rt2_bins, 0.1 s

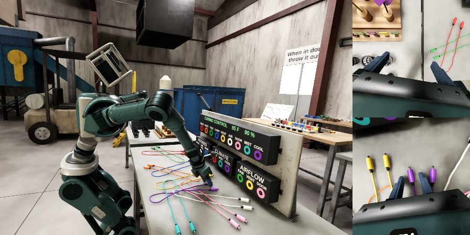R 526 -354 19, 51 6 -86, 10 -99 -1, 38. L 396 386 223, 36 -9 -93, -25 -97 0, 110. Base. Camera 77 -1038 469, 35 92 -16, 94 -35 5

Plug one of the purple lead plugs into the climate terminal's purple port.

0 128 128 128 128 127 128 167 128 128 128 128 128 128 0 128 128 128
